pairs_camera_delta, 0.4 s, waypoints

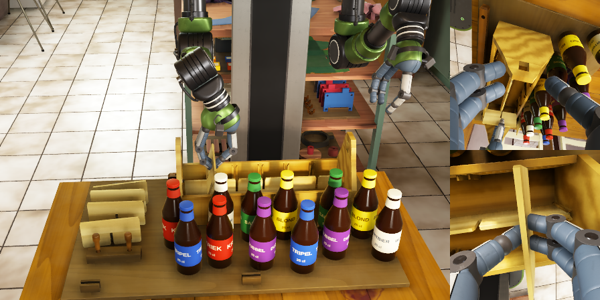R -28 29 1326, -15 90 41, -99 -10 -13, 0, tips 0 -6 143, 12 9 144, -12 9 144. L 372 -111 1297, -30 86 41, 27 49 -83, 38, tips 0 28 145, 12 -27 146, -12 -27 146. Base. Camera 1599, 0 -86 -51

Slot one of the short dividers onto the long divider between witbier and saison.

R: position x=-5 y=+3 z=-4 rotation rx=+0.5 ry=+0.1 rz=+0.1 grip=+1 thumb thumb_x=+0 thumb_y=+20 thumb_z=-9 index index_x=+0 index_y=-16 index_z=-6 middle middle_x=+0 middle_y=-16 middle_z=-6 | L: position x=-3 y=+5 z=-5 rotation rx=+0.4 ry=+0.1 rz=-0.1 grip=+1 thumb thumb_x=+0 thumb_y=+0 thumb_z=+0 index index_x=+0 index_y=-1 index_z=+0 middle middle_x=+0 middle_y=-1 middle_z=+0 | base forward=+0 left=+0 turn_left=-0.1
